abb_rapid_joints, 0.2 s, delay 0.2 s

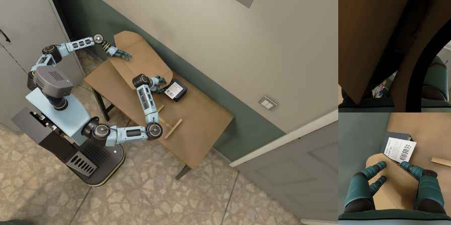R joints 69 45 -69 109 -145 95 41, 580 -233 151, 61 -30 -73, -79 -32 -53, 29, tips 19 -25 131, 19 20 130, -19 20 130, -19 -27 131. L joints 56 42 -58 76 -60 61 -54, 570 99 103, 12 -86 -49, 35 -42 83, 112, tips 19 70 129, 19 -69 130, -19 -70 129, -19 70 129. Torso joints 690. Base. Camera -50 -628 1486, 35 17 -92, 62 -78 10
T_ROB_R: MoveAbsJ [69.4,45.4,-68.9,109.1,-144.9,95.0,40.9], vmax, fine, tool0;
T_ROB_R: g_MoveTo 28.6;
T_ROB_R: Set_thumb [18.7,-24.5,130.9];
T_ROB_R: Set_index [18.6,20.3,129.8];
T_ROB_R: Set_middle [-18.6,20.0,129.6];
T_ROB_R: Set_ring [-18.6,-27.0,130.8];
T_ROB_L: MoveAbsJ [56.2,42.2,-58.3,75.7,-59.9,61.0,-53.7], vmax, fine, tool0;
T_ROB_L: g_MoveTo 111.7;
T_ROB_L: Set_thumb [18.7,69.9,129.1];
T_ROB_L: Set_index [18.6,-68.8,129.7];
T_ROB_L: Set_middle [-18.6,-69.5,129.2];
T_ROB_L: Set_ring [-18.6,70.1,128.9];
Set_torso [689.7];
Set_base [0.0,0.0,0.0];

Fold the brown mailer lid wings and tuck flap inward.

T_ROB_R: MoveAbsJ [69.4,44.9,-69.1,108.5,-144.6,95.1,40.7], vmax, fine, tool0;
T_ROB_R: g_MoveTo 43.1;
T_ROB_R: Set_thumb [18.7,-31.4,130.5];
T_ROB_R: Set_index [18.6,30.0,129.9];
T_ROB_R: Set_middle [-18.6,30.0,129.7];
T_ROB_R: Set_ring [-18.6,-33.0,130.9];
T_ROB_L: MoveAbsJ [54.1,44.3,-56.4,77.3,-57.9,60.9,-57.0], vmax, fine, tool0;
T_ROB_L: g_MoveTo 88.2;
T_ROB_L: Set_thumb [18.8,70.2,129.4];
T_ROB_L: Set_index [18.6,-34.8,136.4];
T_ROB_L: Set_middle [-18.6,-69.6,129.2];
T_ROB_L: Set_ring [-18.6,70.2,128.8];
